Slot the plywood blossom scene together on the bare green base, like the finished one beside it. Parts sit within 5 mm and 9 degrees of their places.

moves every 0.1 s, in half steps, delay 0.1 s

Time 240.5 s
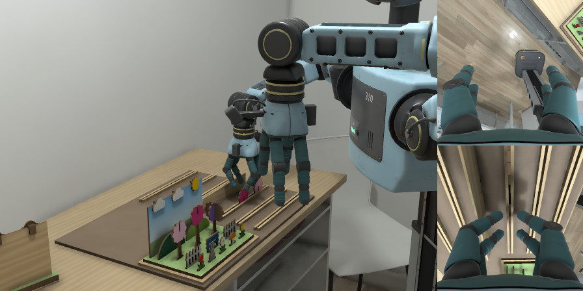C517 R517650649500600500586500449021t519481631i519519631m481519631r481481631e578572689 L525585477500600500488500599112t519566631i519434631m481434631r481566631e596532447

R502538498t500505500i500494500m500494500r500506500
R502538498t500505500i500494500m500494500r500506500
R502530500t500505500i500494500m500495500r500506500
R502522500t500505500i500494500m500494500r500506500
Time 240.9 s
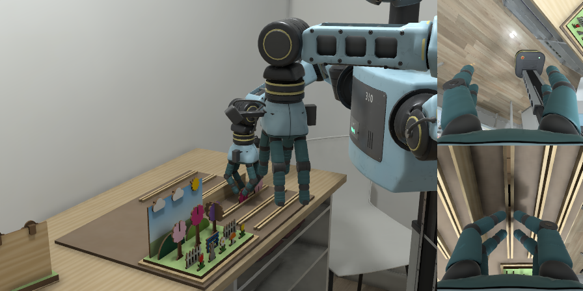C517 R517655648500600500586500449008t519487631i519512632m481513631r481488631e576573689 L525585477500600500488500599112t519566631i519434631m481434631r481566631e596532447

Rt500505500i500494500m500494500r500506500
R502506500t500503500i500499500m500494500r500501500
Rt500505497i500490495m500491496r500510495
Rt500515492i500474485m500477486r500525485
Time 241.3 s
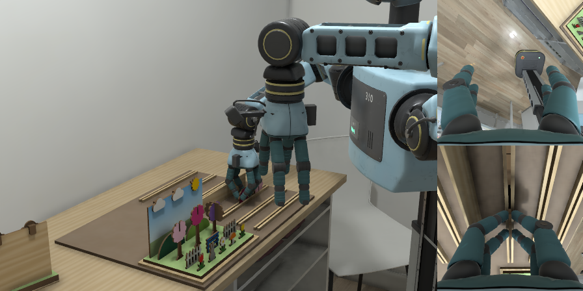C517 R517658648500600500586500449001t519492632i519509632m481508632r481491632e575573688 L525585477500600500488500599112t519566631i519434631m481434631r481566631e596532447

Rt500524485i500463473m500465474r500537473
Rt500525484i500462470m500463471r500538470
Rm500464471
R502498500
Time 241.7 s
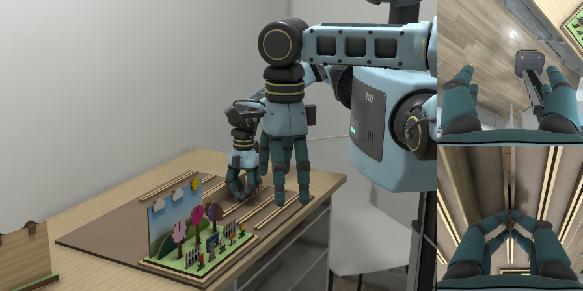C517 R517658648500600500586500449000t519493630i519506631m481507631r481493631e575573688 L525585477500600500488500599112t519566631i519434631m481434631r481566631e596532447

R502488500
R502472500t500524485
R502446498e518500501
R499424494500496500500e521500503
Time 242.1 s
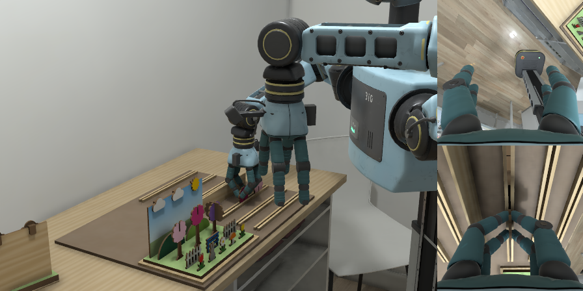C517 R517656648500600500586500448000t519493630i519506631m481507631r481493631e575573688 L525585477500600500488500599112t519566631i519434631m481434631r481566631e596532447

R495410485500482500500
R491404471500466500500
R485410458500456500500
R481422444500450500500
